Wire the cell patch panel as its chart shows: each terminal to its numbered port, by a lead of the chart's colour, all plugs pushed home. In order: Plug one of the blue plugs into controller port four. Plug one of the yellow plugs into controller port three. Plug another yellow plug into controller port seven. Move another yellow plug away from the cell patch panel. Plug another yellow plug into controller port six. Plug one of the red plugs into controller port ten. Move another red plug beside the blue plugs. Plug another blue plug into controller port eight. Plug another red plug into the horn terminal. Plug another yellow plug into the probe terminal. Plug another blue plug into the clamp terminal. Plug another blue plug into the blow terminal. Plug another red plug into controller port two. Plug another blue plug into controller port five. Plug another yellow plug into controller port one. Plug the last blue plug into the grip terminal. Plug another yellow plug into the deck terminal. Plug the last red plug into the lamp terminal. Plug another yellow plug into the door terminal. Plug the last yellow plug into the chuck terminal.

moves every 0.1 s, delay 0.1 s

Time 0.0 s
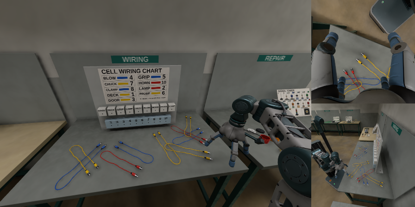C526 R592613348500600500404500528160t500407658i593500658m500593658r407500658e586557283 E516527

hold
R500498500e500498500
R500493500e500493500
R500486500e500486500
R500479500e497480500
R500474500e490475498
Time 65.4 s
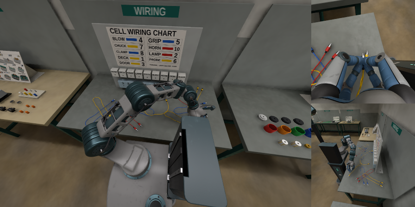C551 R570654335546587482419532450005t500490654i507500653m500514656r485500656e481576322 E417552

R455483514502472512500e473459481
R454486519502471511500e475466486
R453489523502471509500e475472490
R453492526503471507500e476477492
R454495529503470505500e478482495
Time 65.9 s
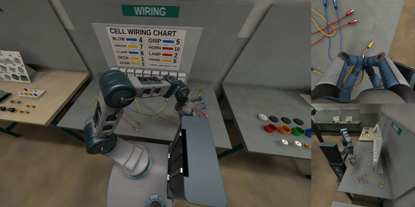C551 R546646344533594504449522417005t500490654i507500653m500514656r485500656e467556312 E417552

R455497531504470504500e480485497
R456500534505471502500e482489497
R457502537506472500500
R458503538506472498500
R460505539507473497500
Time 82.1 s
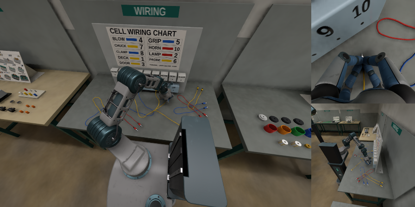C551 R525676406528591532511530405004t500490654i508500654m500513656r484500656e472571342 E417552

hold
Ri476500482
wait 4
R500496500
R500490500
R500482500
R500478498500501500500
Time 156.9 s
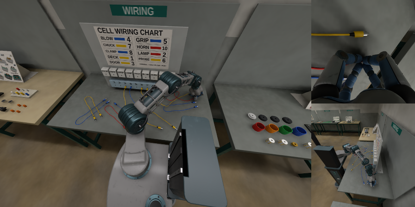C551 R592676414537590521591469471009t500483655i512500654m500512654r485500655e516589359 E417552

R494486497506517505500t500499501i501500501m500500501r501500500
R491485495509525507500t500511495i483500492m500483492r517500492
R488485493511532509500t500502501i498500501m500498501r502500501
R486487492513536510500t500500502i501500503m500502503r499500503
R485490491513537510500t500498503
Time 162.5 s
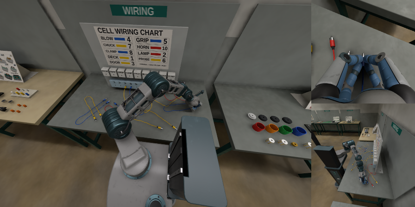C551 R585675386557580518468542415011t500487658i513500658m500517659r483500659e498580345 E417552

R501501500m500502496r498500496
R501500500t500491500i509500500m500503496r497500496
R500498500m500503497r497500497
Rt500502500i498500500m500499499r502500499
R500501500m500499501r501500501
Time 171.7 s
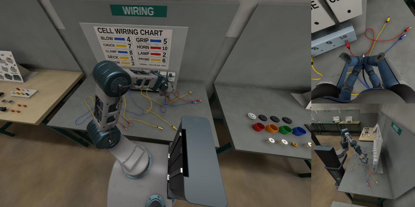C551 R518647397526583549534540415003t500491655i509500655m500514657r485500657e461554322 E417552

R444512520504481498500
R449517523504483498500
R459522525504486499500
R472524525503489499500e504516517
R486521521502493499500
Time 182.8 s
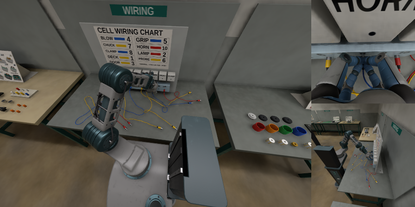C551 R491659422510578561561544434004t500491655i509500655m500514657r485500657e459562333 E417552

Rt500489502i510500502m500505500r496500500
Rt500489503i511500503m500506501r494500501
Rm500507501r494500501
R500499499t500494501i508500502m500507501r493500501
R499494495
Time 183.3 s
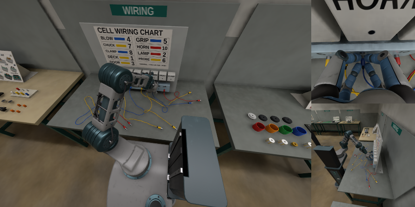C551 R491659422510578561561544434020t500480657i518500657m500519657r480500657e459562333 E417552

R499487490t500495500i504500500m500503500
R501483486499502501500
R506481483498504502500t500499500
R521478480496510505500
R538476477494517507500t500506500i495500500m500495500r506500500
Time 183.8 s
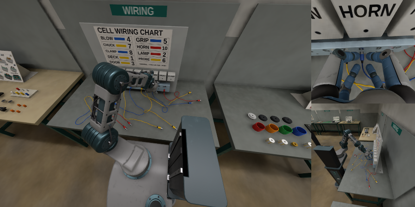C551 R492653416510579560559544432030t500475657i524500658m500524658r476500658e457557327 E417552

R550479480492521509500t500510500
R555484485492522509500t500505500i495500500m500495500r506500500
R558490489492523508500t500505500i495500500m500495500r506500500
R559494491492524507500t500501500i497500500m500497500r502500500
R559497494493524505500t500507497i491500496m500491496r509500495
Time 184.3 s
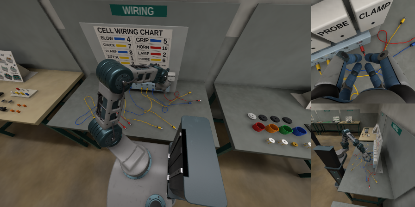C551 R517644406517588545525540412016t500483658i518500658m500519658r483500658e464555328 E417552

R559500496494524504500t500501500i497500500m500497500r502500500
R558503496494525503500t500506497i491500495m500491495r510500495
R558506497494525502500t500510494i484500491m500484491r517500491
R558510498495524501500t500498501i502500501m500502501r497500501
R557515499496524500500i504500503
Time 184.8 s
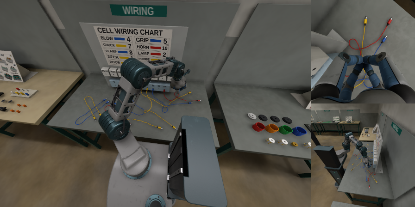C551 R547644403525594525480530407003t500489655i510500655m500511655r490500655e480561340 E417552

R555521500496524499500m500503502r496500502
R551527501497523498500
R541532501498519497500
R529534500498514497500
R515529500499508498500
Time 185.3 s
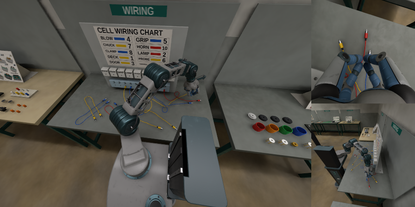C551 R574656402532595506444524420010t500485657i514500658m500514657r486500657e500576354 E417552

R506522501
R501511501500501499500
hold
R500500500
hold
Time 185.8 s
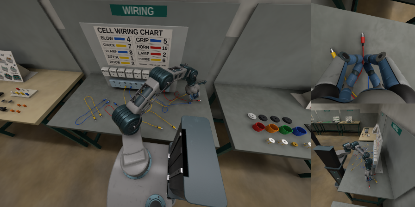C551 R579666402534594502438524425010t500485657i514500658m500514657r486500657e504582358 E417552

hold
R508497501501499495500
R517496502501499490500
R526500502501499486500
R532507503502499483500t500494500i506500500m500506500r494500500
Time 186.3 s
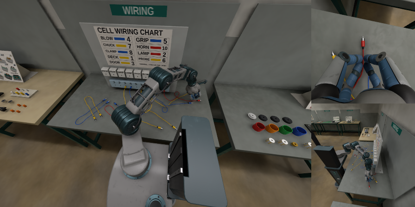C551 R583665402540592503441529425010t500485657i514500658m500514657r486500657e504582358 E417552

R530515503501499484500t500492500i508500500m500508500r492500500
R522520502501499487500t500495500i506500500m500506500r494500500
R512520502501499492500t500495500i506500500m500506500r494500500
R504516501t500501500i499500500m500499500r501500500
R500511500t500505498i491500497m500492497r508500497
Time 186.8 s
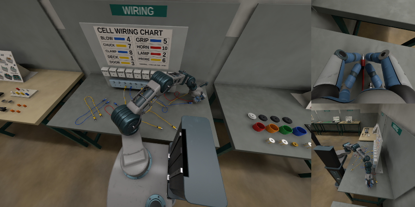C551 R596672404559580506450542424025t500478657i522500658m500522657r478500657e506590360 E417552

R499509500t500503500i497500500m500497500r503500500
R500505500t500507497i488500495m500489495r511500495
R500502500t500498501i502500501m500502501r498500501
Rt500498501i504500501m500504502r496500502
Rt500501502i500500502
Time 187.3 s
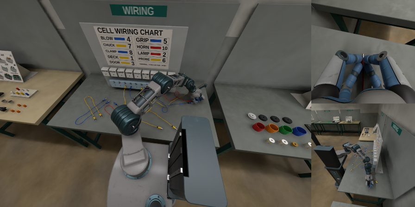C551 R596675404560580506451543424013t500483656i513500655m500516655r484500655e506592361 E417552

Ri498500502
R500502500t500504500i497500501r498500501
Rt500502499i497500499m500496499r503500499
Rt500509495i487500492m500485493r514500493
Rt500516491i475500484m500473485r526500486
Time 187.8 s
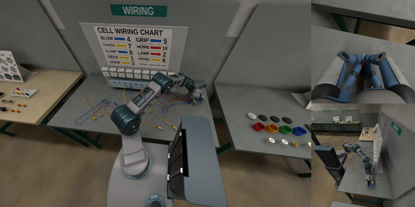C551 R596675404560580506451543424015t500485657i514500658m500519657r482500657e506592361 E417552

Rt500520488i471500479m500467478r532500479
Rt500517489i474500481
hold
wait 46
R500496500
R500491500
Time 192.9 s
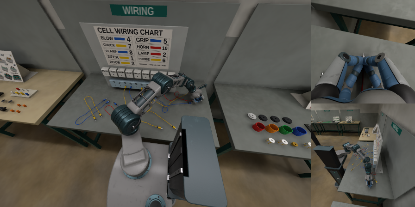C551 R596676404560580506451543424006t500490654i507500654m500515656r486500656e506592361 E417552

R500482500
R499475500
R493467499500497501500
R485461498499493502500
R471459496498488504500
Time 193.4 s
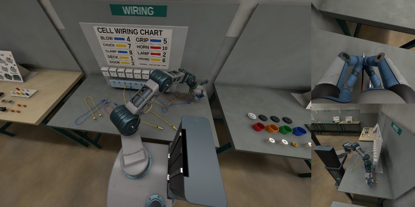C551 R594664403559580508453543423006t500490654i507500654m500515656r486500656e503587359 E417552

R459461495497484505500
R452465495497482505500
R448470495498481505500
R447474495499480505500
R445476495499480505500
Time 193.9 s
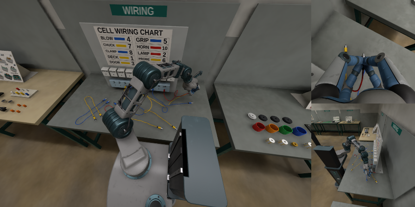C551 R571645402549584521475537410006t500490654i507500654m500515656r486500656e488568346 E417552

R444479496499480504500
R444481498500479503500
R444483498500479502500
R443484499501479502500
R442486500502479501500
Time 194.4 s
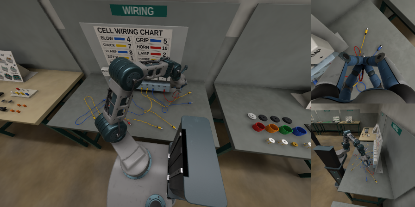C551 R542635401535586537508536407006t500490654i507500654m500515656r486500656e471556332 E417552

R443487501503479500500
R443489503503478500500
R443491505504478499500
R443493509505478498500
R445496512505479497500
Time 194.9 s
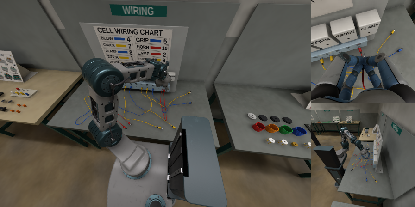C551 R512629403519583553542541419006t500490654i507500654m500515656r486500656e456550319 E417552

R454501517505482497500
R465505521505485498500
R479507520504490499500
R491507516502495499500e505507509
R497504510501498500500e504507505
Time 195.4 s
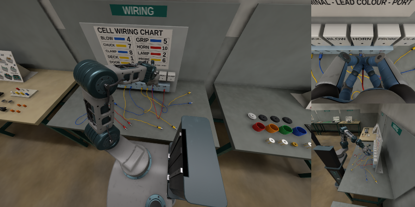C551 R493630412508578562563544437006t500490654i507500654m500515656r486500656e452550317 E417552

Re502503502
hold
hold
hold
hold
hold
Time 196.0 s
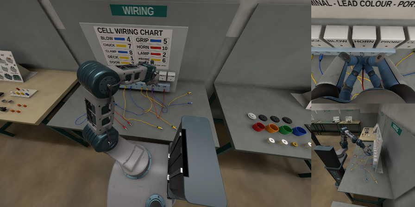C551 R492631414507577563564545438006t500490654i507500654m500515656r486500656e453551318 E417552

R502500507
R503499513
R503500513
R502500509
R500499506
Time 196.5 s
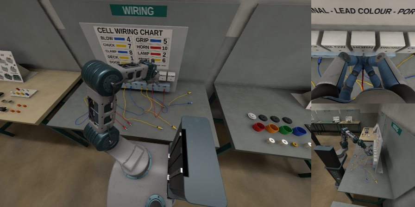C551 R493631418507578563564545437006t500490654i507500654m500515656r486500656e454552321 E417552

R500499506
R501498506
R501496505
R501496506500500499500
R501496508
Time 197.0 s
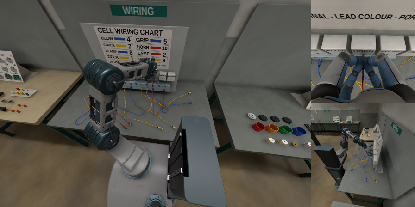C551 R494630421507578562564544437006t500490654i507500654m500515656r485500656e455553323 E417552

R501497509
R502498510
hold
R501498506
hold
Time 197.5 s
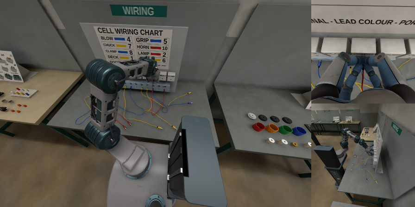C551 R494630422507579561564543437006t500490654i507500654m500515656r485500656e456553325 E417552

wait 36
R501499502501500500500
R500500499500500500500t500516490i476500482
Rt500510494i484500489m500477486r522500486
Rt500499500i500500498m500493496r507500496
Rt500490503i512500503m500504501r496500501
Rt500490503i512500504m500506502r494500502
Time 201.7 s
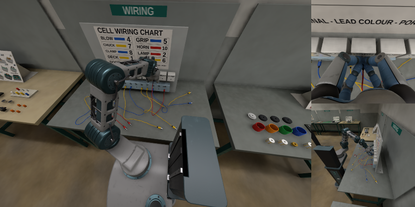C551 R494630422507579561564543437007t500489655i508500654m500515656r485500656e455553324 E417552

Rt500493502m500506502r493500502
R500499499t500493501i508500502m500508502r491500502
R499494495t500494501i507500501m500507501r492500501
R499487490t500493501i508500501m500504500r496500500
R499486482500499499500t500496500i504500500m500501499r500500499
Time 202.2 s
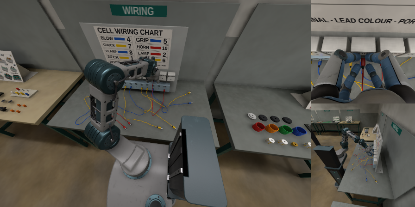C551 R494629421507579561564543437028t500477657i522500657m500524658r475500658e455553323 E417552

R500488474499499499500t500499500i501500500
R507487463496498499500t500501500i499500500m500499500r501500500
R517485454494496499500t500502500
R531488454492494498500
R542494461489492497500
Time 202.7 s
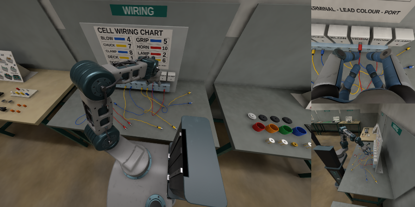C551 R496622405507581558567540437031t500475658i525500658m500525657r475500657e451549313 E417552

R550500472488491497500
R555505480488491498500
R558510487488490498500
R559513493488490498500
R558517499488491498500
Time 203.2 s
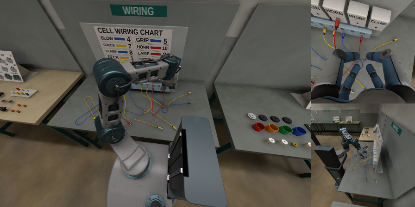C551 R521622390503590542578524442030t500476657i525500658m500524658r476500658e466551320 E417552

R556519504489491499500
R555522508489491499500
R554524511490491499500e556530531
R551527516491491499500e554535531
R547530520492492499500
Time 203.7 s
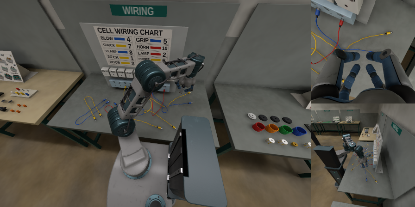C551 R550633392499597523587512453030t500476657i525500658m500524658r476500658e495562336 E417552

R543534524493493500500
R538536527494494500500
R529535528495495499500
R518532526497496499500
R509524521499498499500
